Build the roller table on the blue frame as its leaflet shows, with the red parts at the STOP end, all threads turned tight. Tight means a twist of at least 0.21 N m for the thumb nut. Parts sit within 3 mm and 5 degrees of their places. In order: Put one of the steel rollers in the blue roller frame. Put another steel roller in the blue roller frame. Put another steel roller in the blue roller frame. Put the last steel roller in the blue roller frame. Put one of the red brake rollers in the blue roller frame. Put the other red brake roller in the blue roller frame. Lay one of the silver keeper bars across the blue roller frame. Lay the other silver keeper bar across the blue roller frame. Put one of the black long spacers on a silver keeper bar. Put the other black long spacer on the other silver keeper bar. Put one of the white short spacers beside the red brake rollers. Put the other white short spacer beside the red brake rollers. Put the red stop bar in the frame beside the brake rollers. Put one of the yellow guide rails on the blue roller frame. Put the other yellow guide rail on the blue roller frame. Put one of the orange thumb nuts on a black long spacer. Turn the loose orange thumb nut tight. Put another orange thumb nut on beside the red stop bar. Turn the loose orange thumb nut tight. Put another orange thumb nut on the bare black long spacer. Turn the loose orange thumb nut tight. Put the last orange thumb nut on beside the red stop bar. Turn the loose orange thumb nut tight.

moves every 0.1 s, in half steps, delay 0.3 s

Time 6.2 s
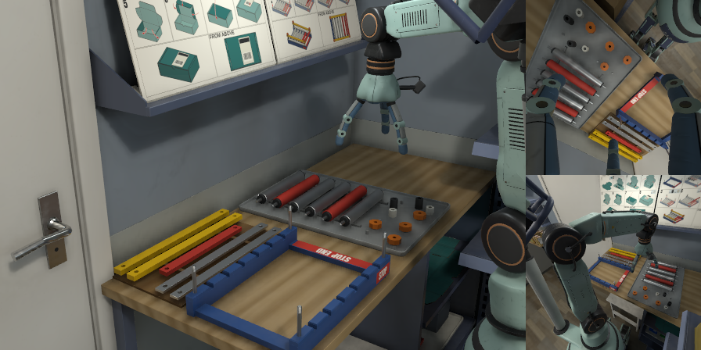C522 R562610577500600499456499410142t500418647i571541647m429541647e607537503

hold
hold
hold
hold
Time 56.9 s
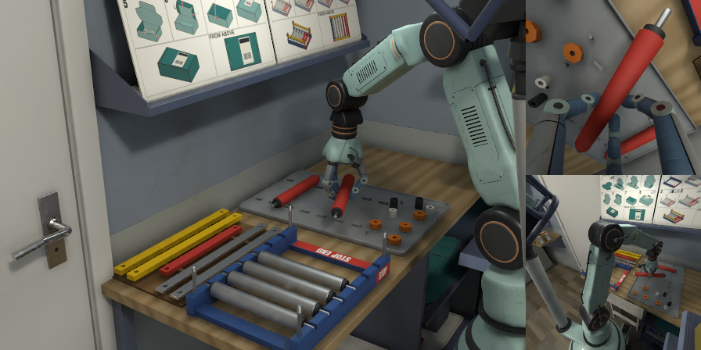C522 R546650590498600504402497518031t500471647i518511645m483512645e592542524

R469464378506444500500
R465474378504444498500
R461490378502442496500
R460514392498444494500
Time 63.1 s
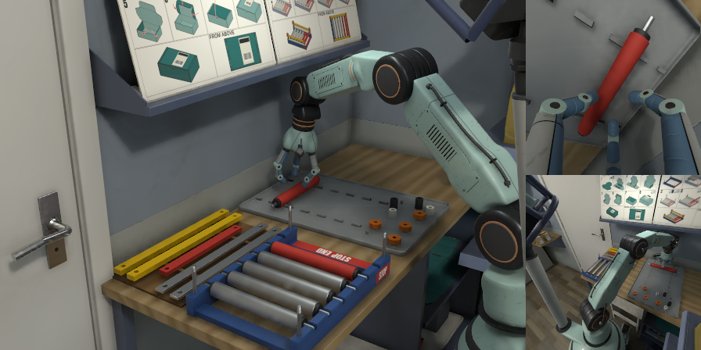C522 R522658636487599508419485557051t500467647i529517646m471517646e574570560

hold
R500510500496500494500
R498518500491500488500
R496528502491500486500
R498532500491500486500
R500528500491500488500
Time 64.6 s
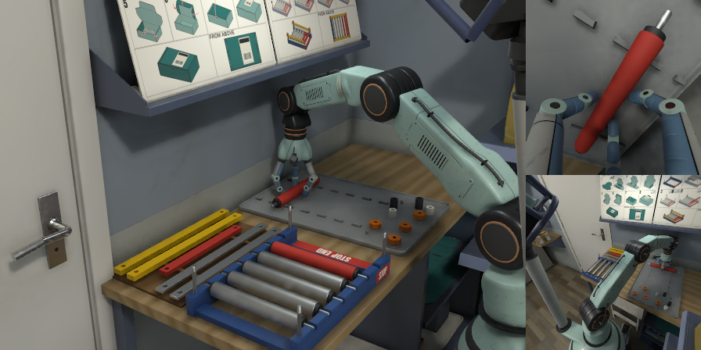C522 R522665636500600499419500558046t500469647i527516646m473516646e569581566

Rt500506498i496497498m505497498
Rt500510497i491494495m510494495
Rt500511497i489493495m512493495
Rt500511497i490493496m509493496
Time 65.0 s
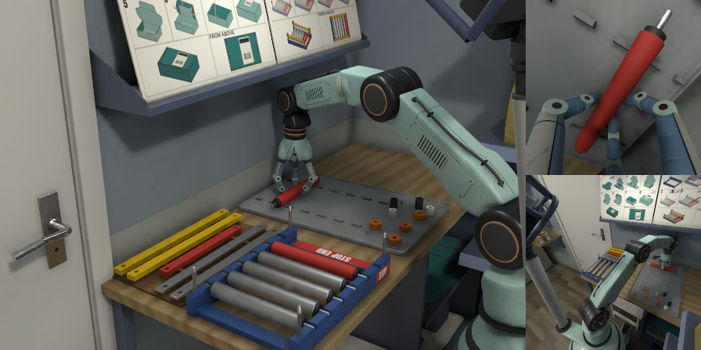C522 R522665636500600499419500558039t500470647i522513647m477514647e569581566

Rt500511496i494493497m505493497
Rt500512496i496493498m503493498
Ri497493498
hold
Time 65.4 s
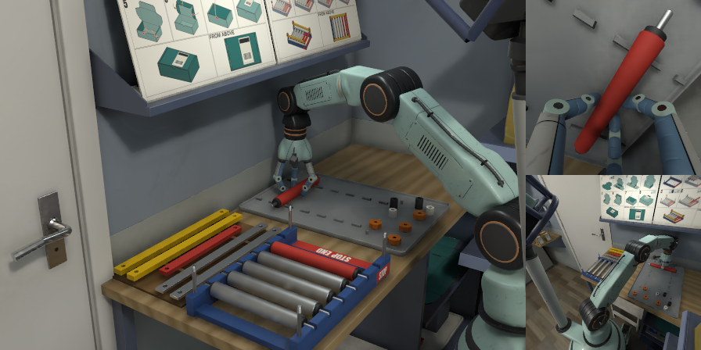C522 R522665636500600499419500558030t500471647i516512644m484512644e569581566

R500498500t500511496i498492498m502492498
R500490500504500504500
R502480498507500510500
R502468496511498515500
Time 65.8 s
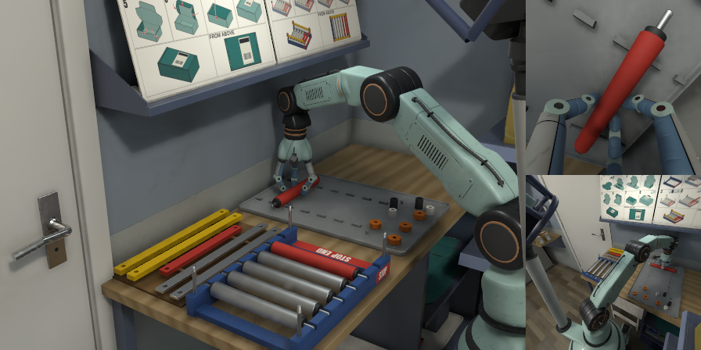C522 R522665636500600499419500558030t500471647i516512645m484512645e569581566

R504460492513496517500
R507472480511490513500i494494497m506494497
R508486461508480508500
R510492435508470502500
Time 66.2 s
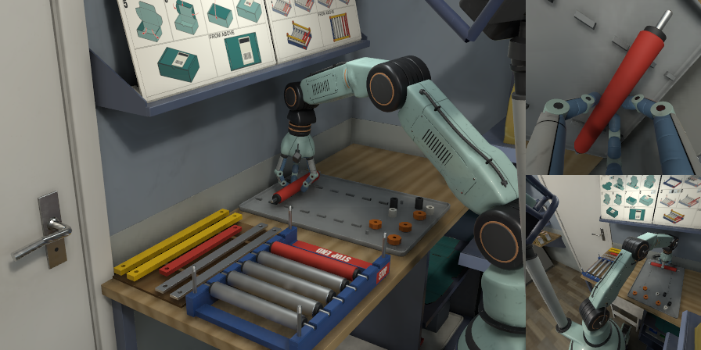C522 R522660635490599507418488556030t500471647i516512645m483512645e573571561

R515488409510462497500
R516480391510456495500
R515474381508454494500
R513470381506456492500
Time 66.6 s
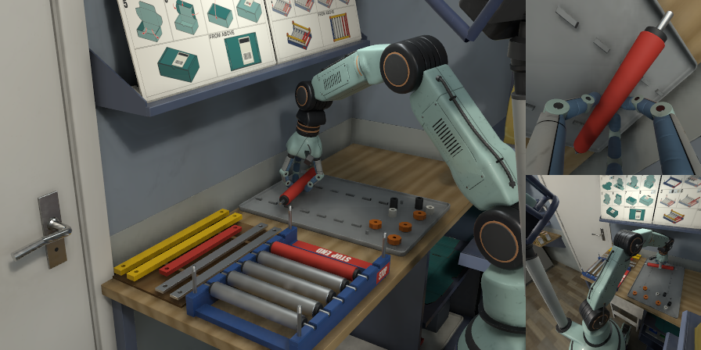C522 R524657622485598511409482537029t500471647i515512644m484512644e577559549

R513468381504456492500
R511466381504454492500
R511464381506454492500
R511462381506456492500
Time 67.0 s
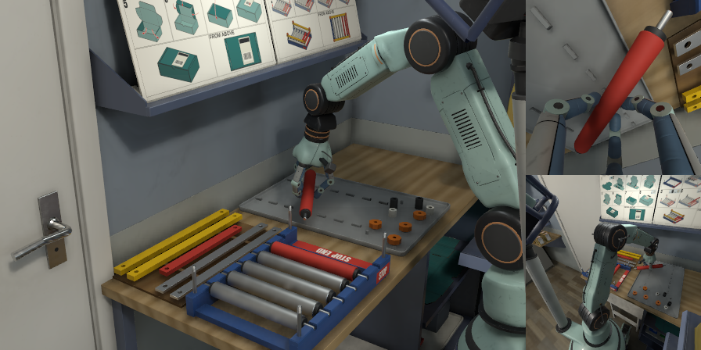C522 R528651596485598512401485503029t500471647i515512644m485512644e585546530

R511460381503458490500
R511464383503456490500
R509470383504456492500
R507482385501452490500
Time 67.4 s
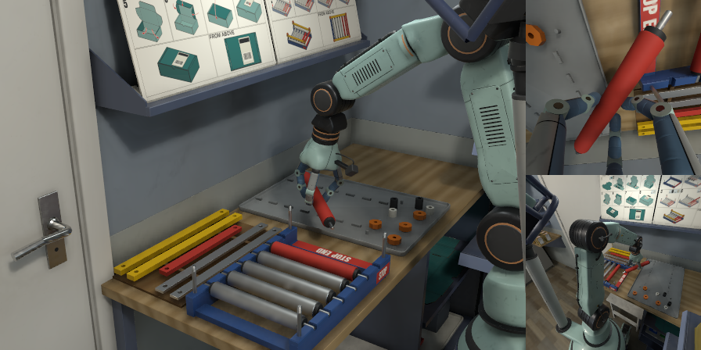C522 R531643570487598512405491470029t500471647i515512644m485512644e598539514

R506498395497452488500
R501524420493456484500
R497546444489460485500
R496556470487468485500
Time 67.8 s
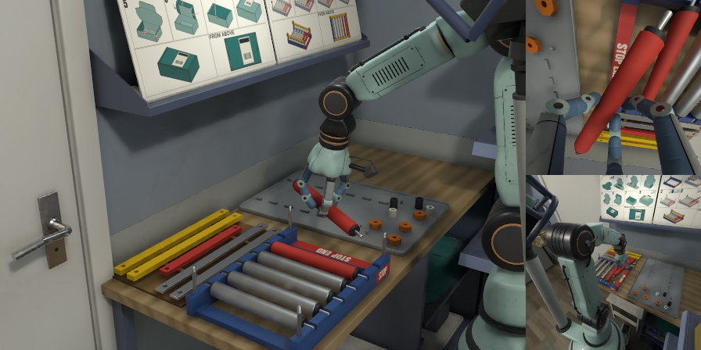C522 R533640546490599511421499439029t500471647i515512644m485512644e609537507

R497554490489478489500
R498540500492488492500
R498524502494494496500
R500510500
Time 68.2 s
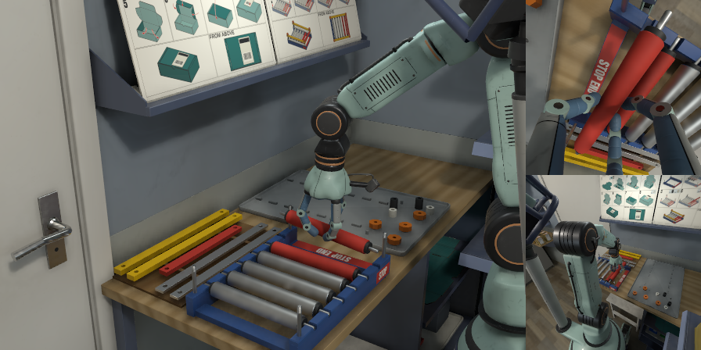C522 R533651538499600502438501421029t500471647i515512644m485512644e600538511

hold
hold
hold
hold
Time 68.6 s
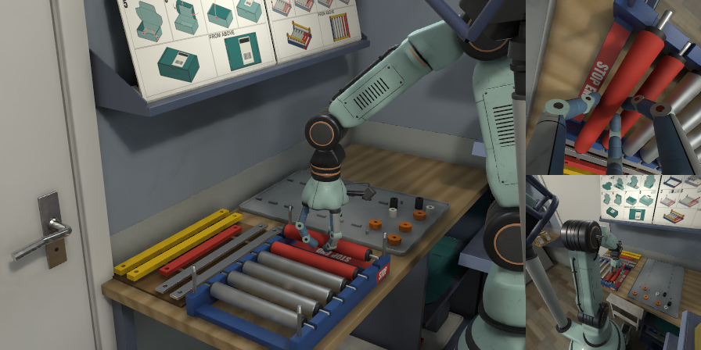C522 R533655538501600499441499420029t500471647i515512644m485512644e597539513

R500506500500500498500
R500514498
R500518498
R500516500
R500514500
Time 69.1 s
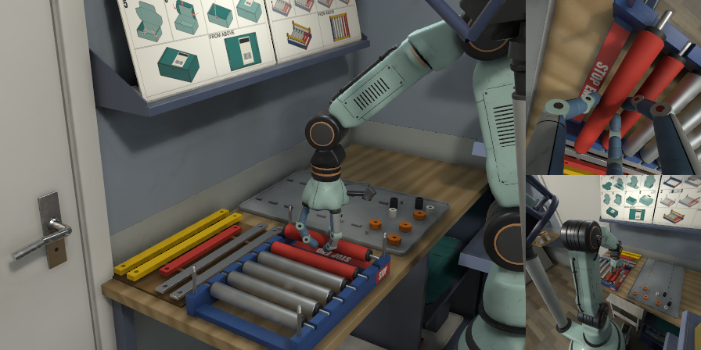C522 R533655538501600499441500420029t500471647i515512644m485512644e597539513

R500514500t500508497i497495498m503495498
Rt500503499i499498499m501498499
Rt500499500i501501500m499501500
Rt500497500i503502500m497502500
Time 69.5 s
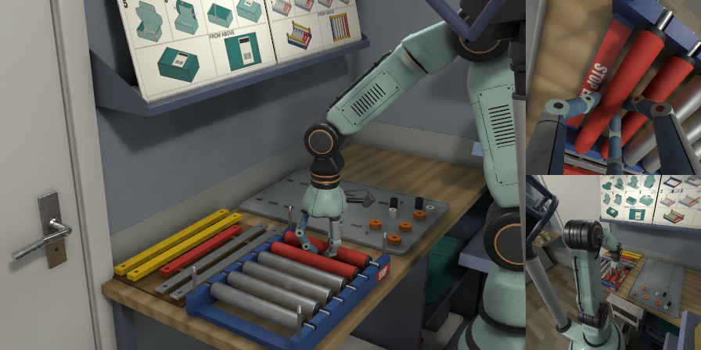C522 R533659537501600499441500420029t500471647i515512644m485512644e594540514

Rt500497500
hold
Rt500501500m498500500
Rt500502500
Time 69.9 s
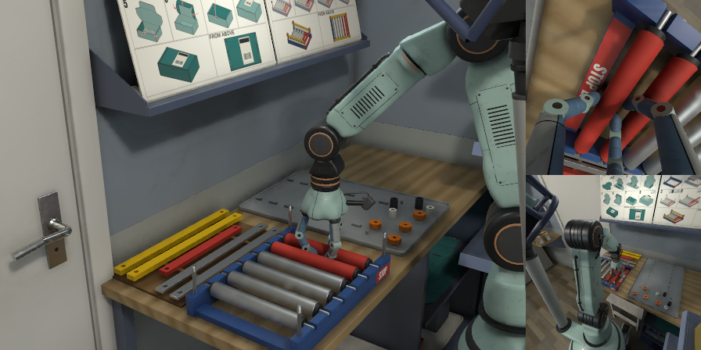C522 R533660538501600499441500420032t500469647i516513644m484513644e594540514

hold
hold
R500492500t500498500i506503501m494503501
R500482500500498500500i508502502m490503502
R494470502500494500500i509502502m492502502
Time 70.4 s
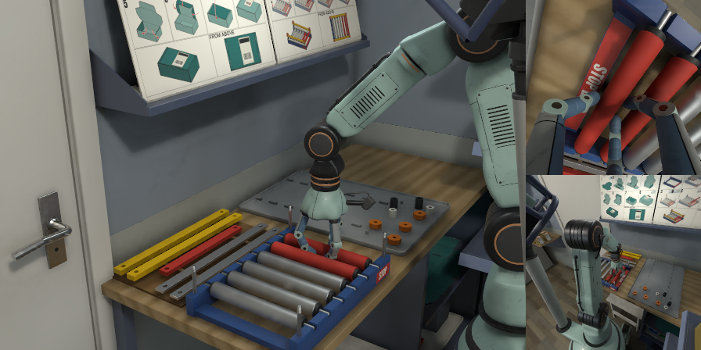C522 R533660538501600499441500420035t500469647i518514644m482514644e594540514

R486464505500486500500t500506500i501497502m500497502
R465462512502468502500t500506500m502497501
R439464520504448504500i497497500m503497500
R411472523504430504500t500503499i496497499m504498499
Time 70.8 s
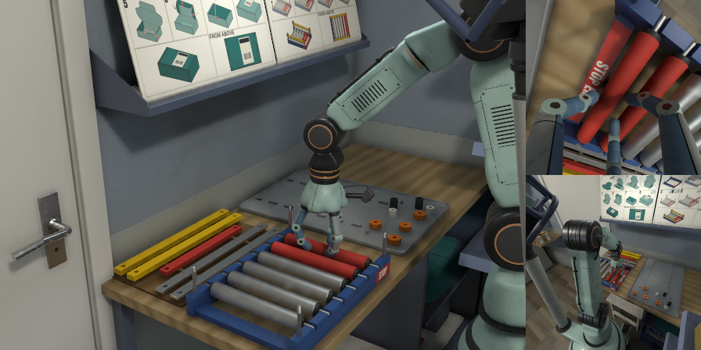C522 R532655538501600499443500418046t500467647i525516646m474516646e596539513

R389480525504416502500t500501500i499500500m502499500
R375494521504410502500m501500500
R375510515506410502500i501501500
R386524507504410500500
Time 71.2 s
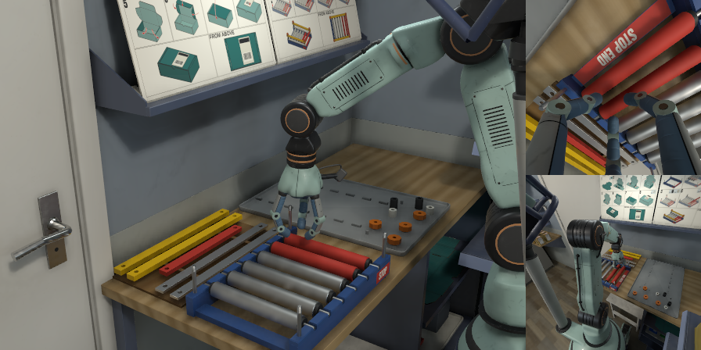C522 R513648543499600501492501400035t500474646i522512646m478513646e586543517

R406534496502412498500
R437542486500426496500
R467544478498440496500
R489534479496460498500
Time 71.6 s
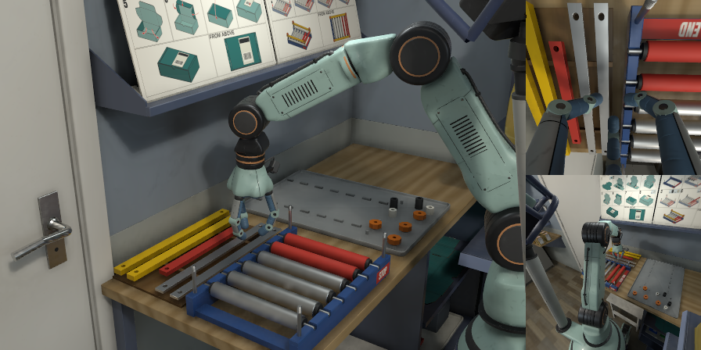C522 R489652544499600502556503417036t500474647i522513647m478513647e567554521

R499522484496478500500
R504510492498490500500
R502504498
hold
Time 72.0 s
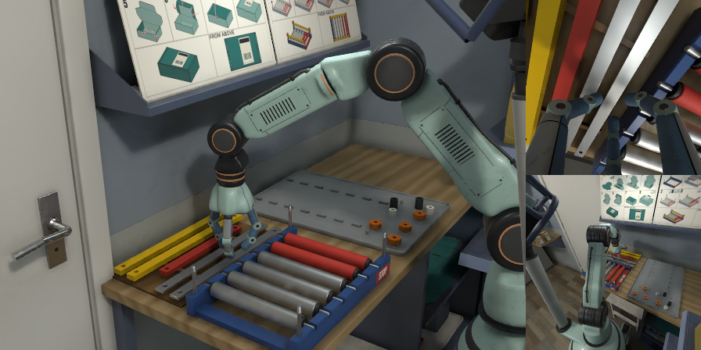C522 R485659540501600500580499440036t500474647i522513647m478513647e561558521

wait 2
R500512500
R500522500
R500526500
R500522500
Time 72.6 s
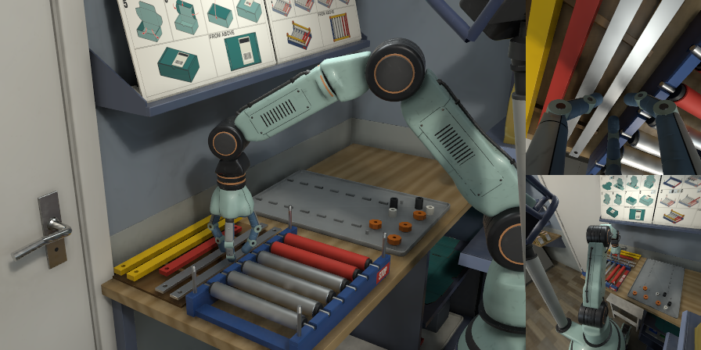C522 R485660540501600499581499441036t500474647i522513647m478513647e561558521

R500514500
hold
hold
Rt500505500i496497500m504497500
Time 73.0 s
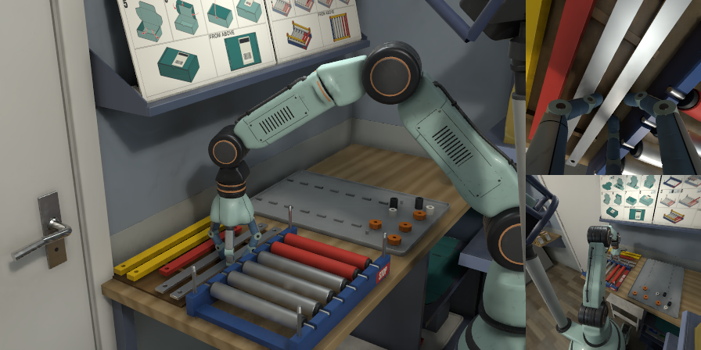C522 R485665540501600499580499441036t500474647i522513647m478513647e559560522

hold
Rt500505500
Rt500502499i499499499m501499499
Rt500505498i495497498m505497498
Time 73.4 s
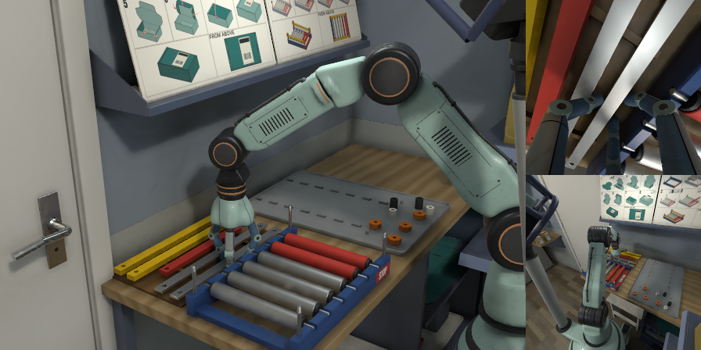C522 R485665540501600499580499441031t500476647i520512647m479512647e559560522

Rt500506497i494496497m506496497
Rt500507498
Ri497496498m504495498
Rt500506498i498496499m502495499
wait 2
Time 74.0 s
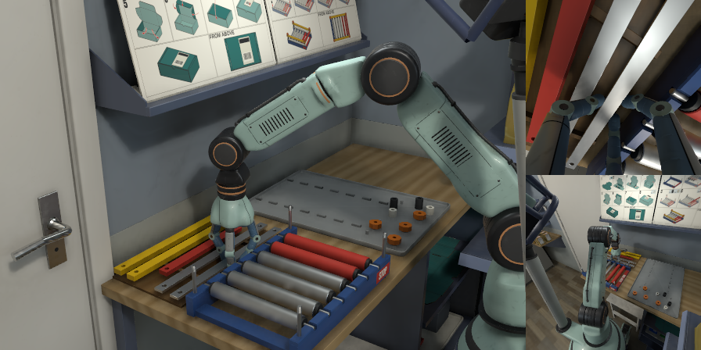C522 R485665540501600499580499441026t500477647i517511646m483512646e559560522

R500486500
R500468500
R504442498502500502500i497496498m504497498
R510418495502500504500
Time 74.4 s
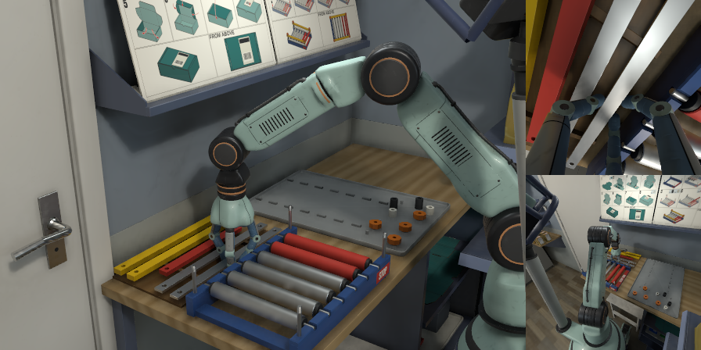C522 R485665540501600499580499441026t500477647i517511646m483511646e559560522

R529404484502498506500
R548402469
R569424450
R584454435m501496499
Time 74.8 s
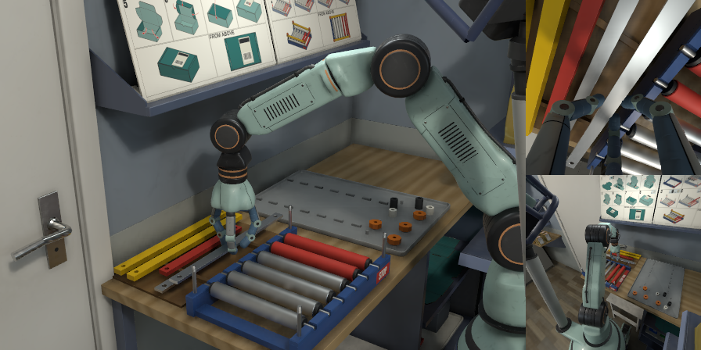C522 R486653539499600500580501441026t500477647i516511645m484512646e564555520

R594478424
R599496418498500496500
R601506416
R599510416498502496500
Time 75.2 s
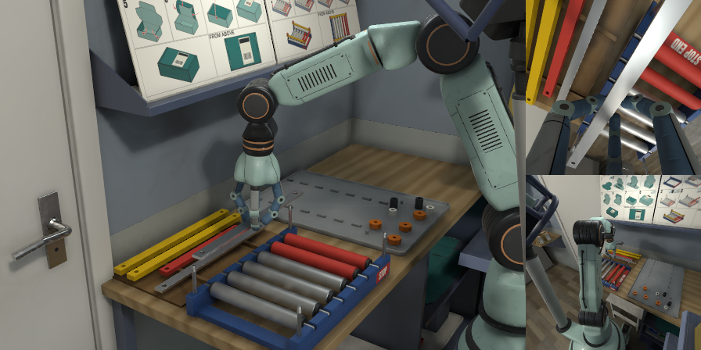C522 R502637527497600502581504441025t500477647i516511645m484511645e588542513

R595512420498502496500
R588512429498500496500
R573510440496500496500m501495499
R555508453
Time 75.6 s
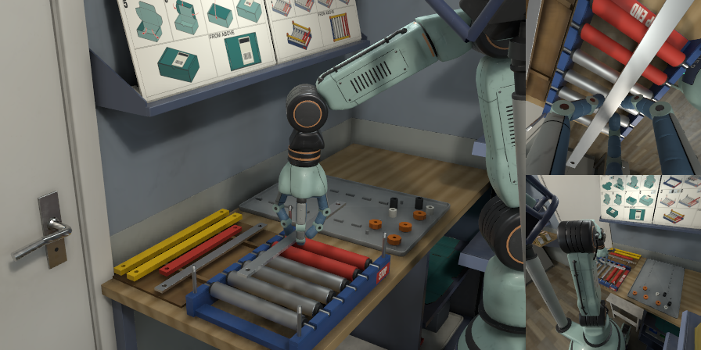C522 R524638510498600501581502441025t500477647i516511645m484511645e606537511

R536506468498500496500
R523504481
R510502491
R502500498
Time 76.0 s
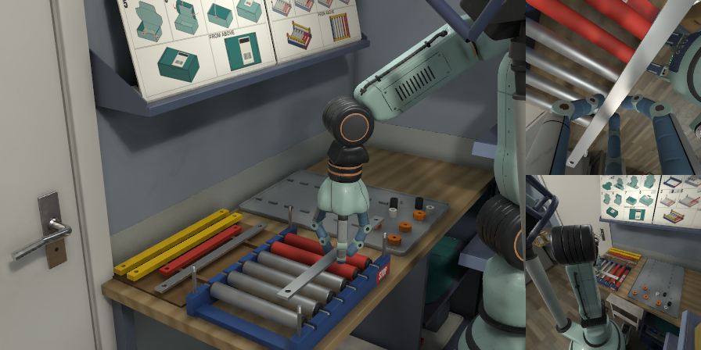C522 R538640499499600500581500441025t500477647i516511645m484511646e614537512

hold
hold
Ri499496499
hold
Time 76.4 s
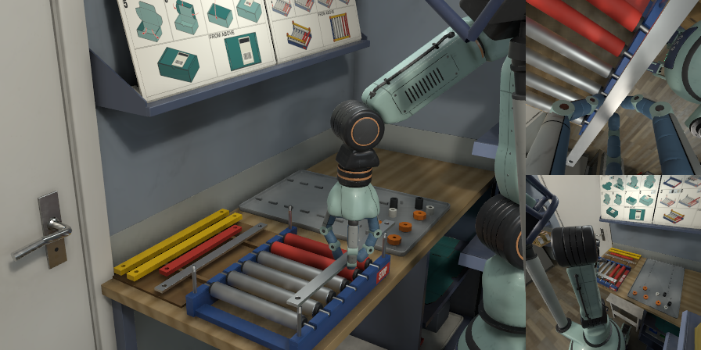C522 R541640496501600500581499441025t500477647i516511645m484511646e616537513

hold
hold
R500500500498498502500
hold
R500498500498498502500
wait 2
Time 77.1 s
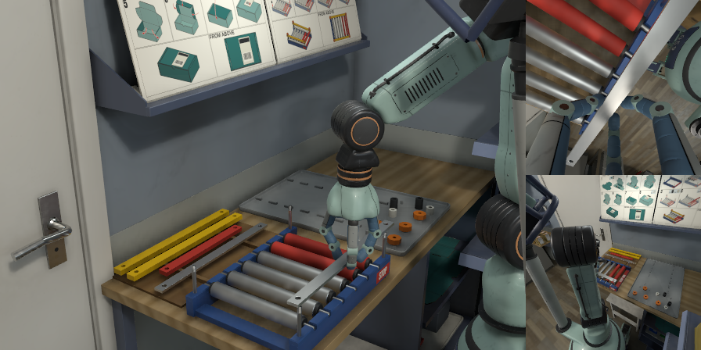C522 R541640496500600499581499442025t500477647i516511645m484511646e616537513

hold
hold
Rt500507497i500496500
hold
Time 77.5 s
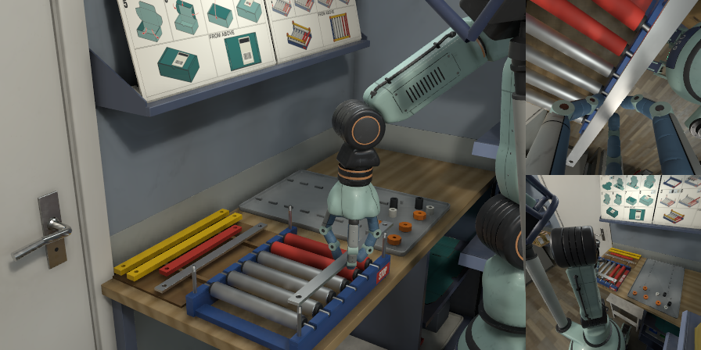C522 R541640496499600498581499442025t500477647i516511645m484511646e617537513

hold
R502506500
R502510500
R500512500
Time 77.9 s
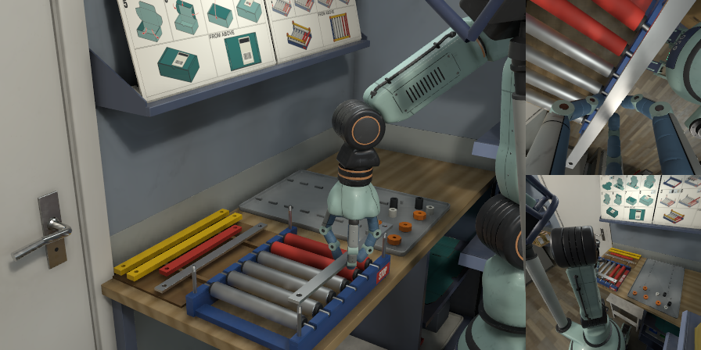C522 R541640496499600498581499442026t500477647i516511646m484511646e617537513

R500510500
R500510500
R500508500
hold
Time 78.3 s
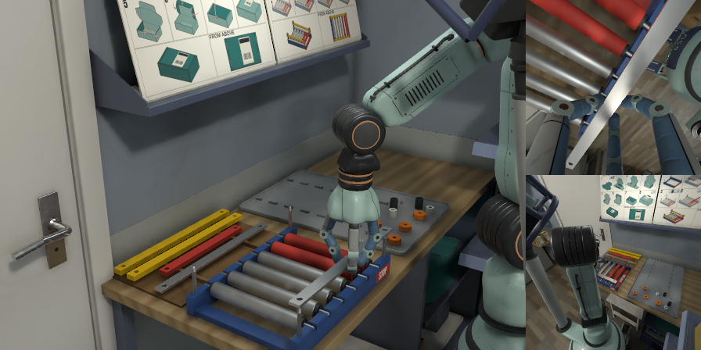C522 R541643496499600498581499442025t500477647i516511646m484511646e616537513

R500502500
hold
hold
hold
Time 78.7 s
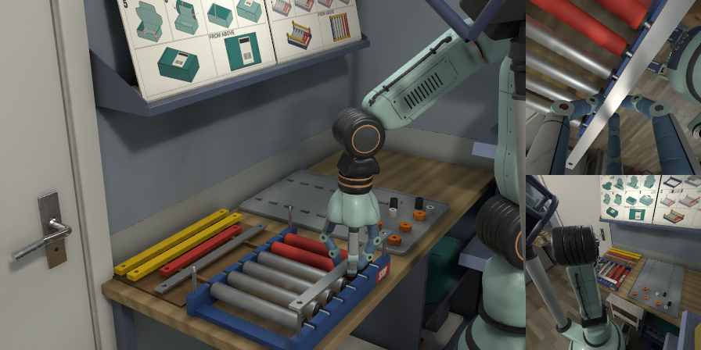C522 R541644496499600498581499442025t500477647i516511646m484511646e615537513

hold
R500502500
Ri499495498m500496499
hold
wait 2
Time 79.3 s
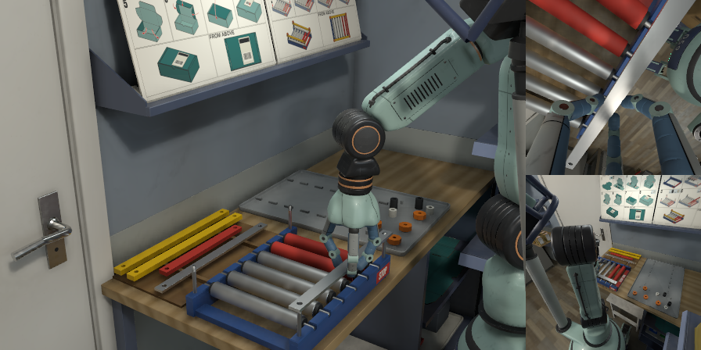C522 R541644496499600498581499442025t500477647i516511646m484511646e615537512

hold
R502498498
hold
R502500498
hold
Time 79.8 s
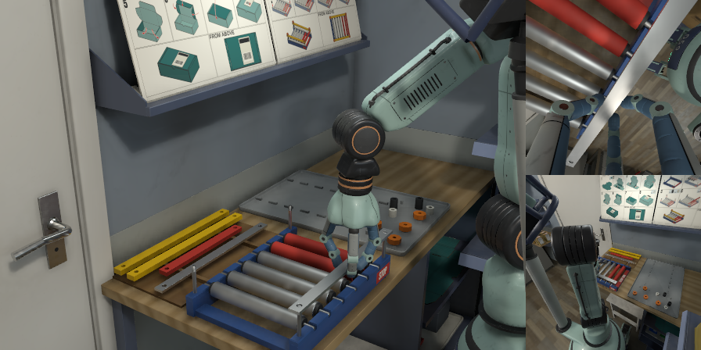C522 R541644496499600498581499442025t500477647i516511645m483511646e615537513

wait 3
Ri500496500
hold
hold
R502508500
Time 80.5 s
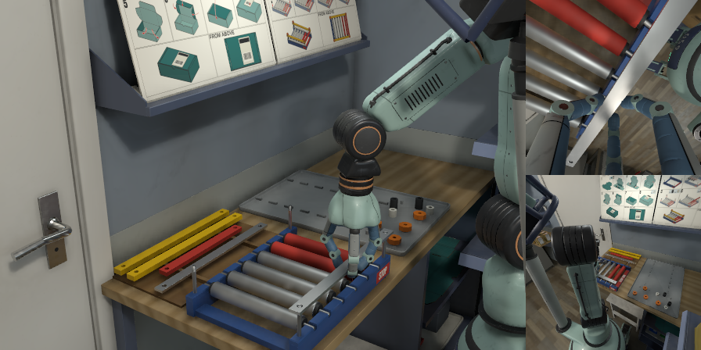C522 R541644496499600498581499442026t500477647i516511645m483510646e615537513

R502520500
R500536500500500498500
R500546500
R502542498
